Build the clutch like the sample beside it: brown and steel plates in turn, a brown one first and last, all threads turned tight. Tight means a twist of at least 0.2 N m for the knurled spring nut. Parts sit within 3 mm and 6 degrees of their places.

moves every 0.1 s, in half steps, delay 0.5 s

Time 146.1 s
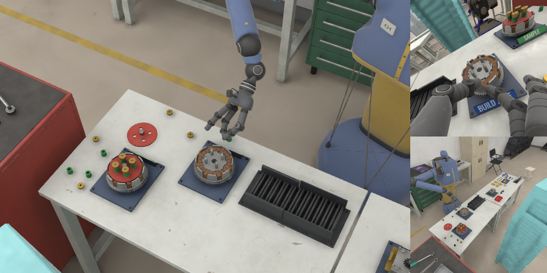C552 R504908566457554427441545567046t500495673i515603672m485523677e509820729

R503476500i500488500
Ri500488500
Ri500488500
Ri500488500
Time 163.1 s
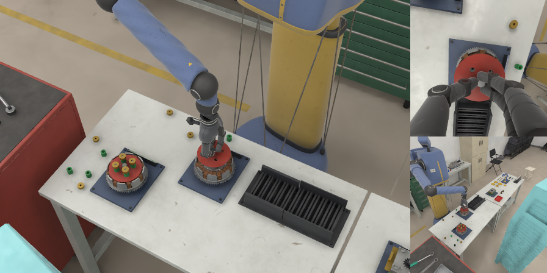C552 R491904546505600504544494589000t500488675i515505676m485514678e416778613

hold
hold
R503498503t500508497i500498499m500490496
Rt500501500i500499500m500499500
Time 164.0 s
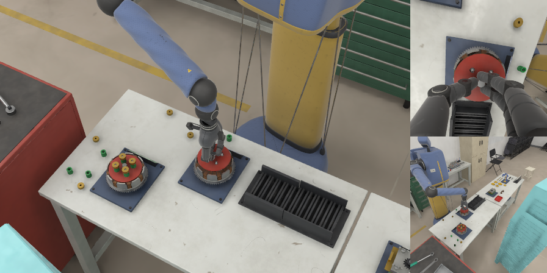C552 R491909546506600505543493590000t500488675i515505676m485515678e417782613

Ri500508501
R503486500t500498501
R503464500i500503501m500499500
R508448512502504501500
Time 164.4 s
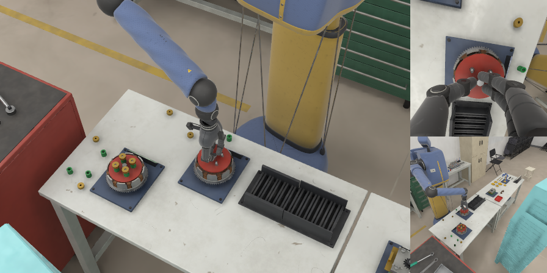C552 R491909546506600505543493590006t500485675i515508676m485518678e417782613

R516444531502512501500e488464508
R525460552500528503500e488454508
R532482571499550504500e486476514
R536504582499566504500e480514525
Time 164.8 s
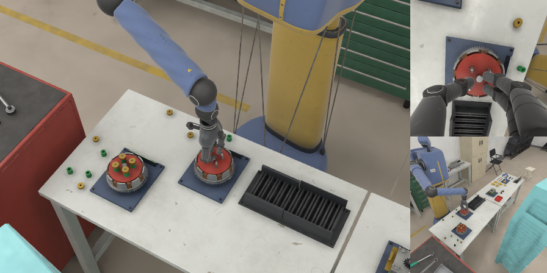C552 R491908546506600505543493590017t500480676i515518677m485520678e417782613

R537522587499574504500
R536534585501576506500
R536544579501578506500
R532554571501570506500e504540501
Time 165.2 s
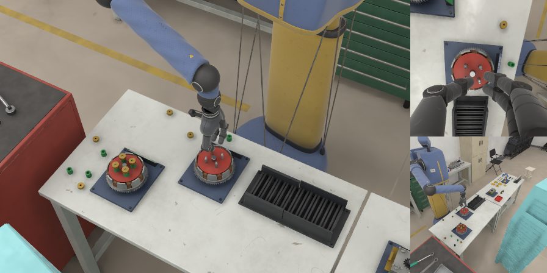C552 R494898552505600504552494585018t500479676i515520678m485519678e414773615

R529564563502556504500e515524489
R523562545500536503500e511528493
R514556527500516500500e506540505
R505536512500504500500
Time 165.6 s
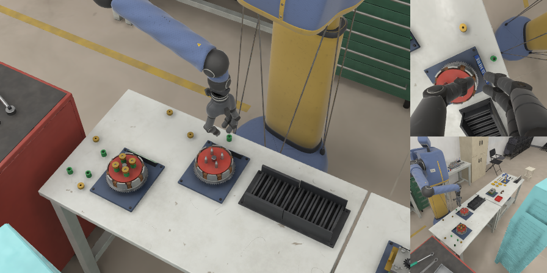C552 R501902570503600501588497547018t500479677i515520678m485519678e411780619

R502514504
R502500501500500500500
hold
hold
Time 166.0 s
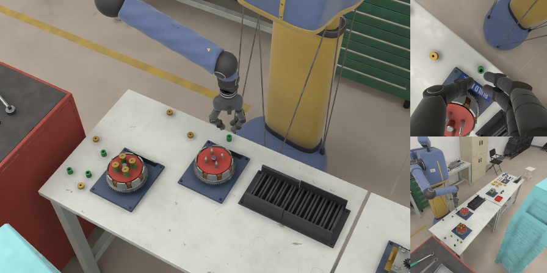C552 R507916583500600500600500506018t500479676i515520678m485519678e414788617

R503518497t500493500i500507500m500507500
R502538494
R503542497
R502536501
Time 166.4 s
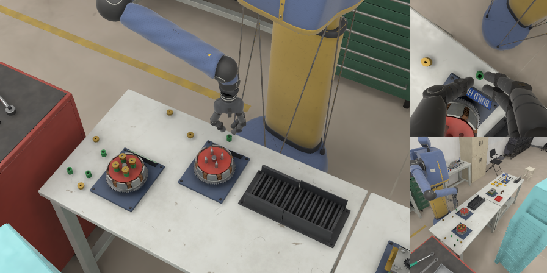C552 R507921585500600500600500504018t500479676i515520678m485519678e414792618

R502530501
R503526500
R504516501
R503504500
